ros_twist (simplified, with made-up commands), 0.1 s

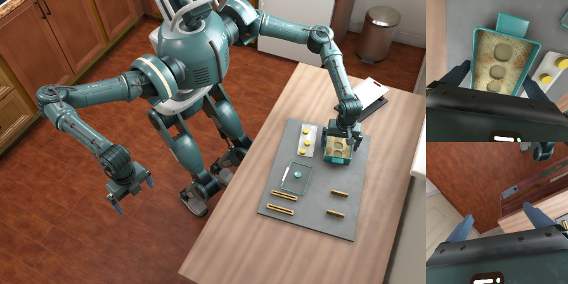R 278 -509 229, 0 0 -100, 0 100 0, 110. L 574 203 37, 1 0 -100, -87 -49 0, 110. Base. Camera 894 -685 1221, -47 39 -79, 71 70 -8

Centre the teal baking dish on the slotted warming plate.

right_twist: {linear: {x: 0.000, y: 0.000, z: 0.000}, angular: {x: 0.00, y: 0.00, z: 0.00}}
right_gripper: {position: 0.110}
left_twist: {linear: {x: 0.000, y: 0.000, z: 0.000}, angular: {x: 0.00, y: 0.00, z: 0.00}}
left_gripper: {position: 0.070}
cmd_vel: {linear: {x: 0.000, y: 0.000}, angular: {z: 0.00}}
